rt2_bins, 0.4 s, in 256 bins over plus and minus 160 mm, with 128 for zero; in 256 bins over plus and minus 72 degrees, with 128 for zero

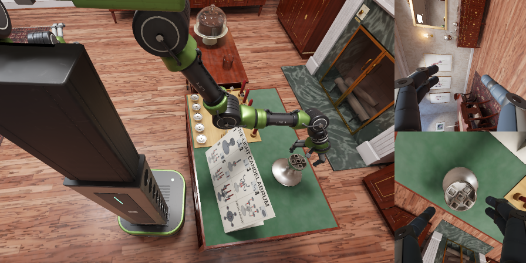R 40 -809 981, 1 0 -100, 64 76 0, 93, tips 0 -56 146, 12 54 146, -12 55 146. L 501 325 1233, 95 24 -18, -17 -4 -98, 80, tips 0 49 146, 12 -48 147, -12 -48 147. Base. Camera -368 -304 1817, 53 -1 -85, 2 -100 2

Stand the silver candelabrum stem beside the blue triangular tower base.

0 128 127 122 128 128 128 66 128 128 128 128 128 128 128 128 128 128 128 128 128 128 128 93 128 128 128 128 128 128 128 128 128 128 128 128
